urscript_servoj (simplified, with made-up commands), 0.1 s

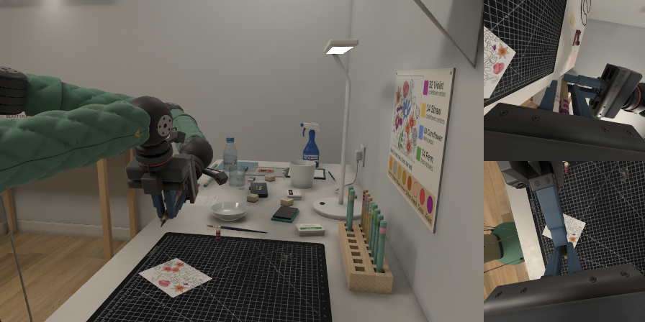R joints 81 42 -82 113 92 -75 -22, 708 -52 181, -1 34 -94, 100 2 0, 11. L joints 74 47 -86 112 128 -28 -147, 707 -20 184, 2 -94 -35, 1 -35 94, 28. Torso joints 611. Base. Camera 997 -750 457, -18 96 -22, 98 19 0
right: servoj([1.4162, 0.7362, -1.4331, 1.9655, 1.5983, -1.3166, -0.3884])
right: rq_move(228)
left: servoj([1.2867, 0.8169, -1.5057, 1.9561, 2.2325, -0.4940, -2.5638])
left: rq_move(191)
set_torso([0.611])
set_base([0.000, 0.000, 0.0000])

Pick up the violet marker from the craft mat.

right: rq_move(255)
left: servoj([1.2844, 0.8171, -1.5047, 1.9560, 2.2333, -0.4943, -2.5652])
left: rq_move(255)
